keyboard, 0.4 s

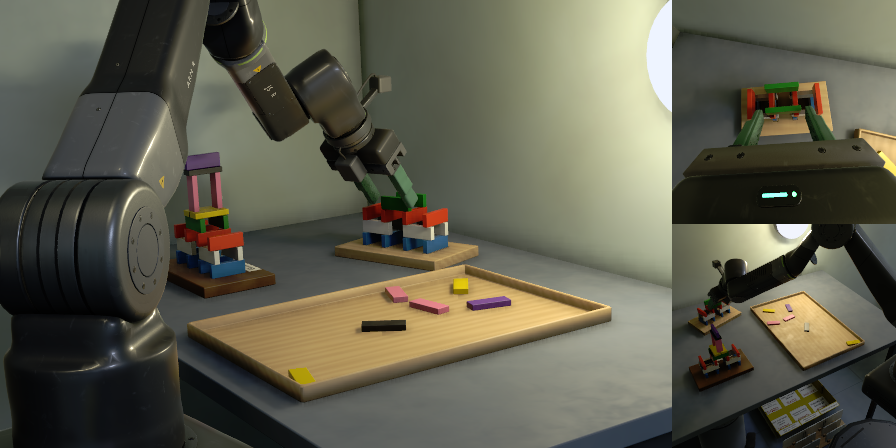R 65 296 1596, 41 79 46, 75 0 -66, 60. Camera 1194, -1 20 98, 100 5 0

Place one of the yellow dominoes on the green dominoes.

> d17 r18 s41 k2 q7 j2
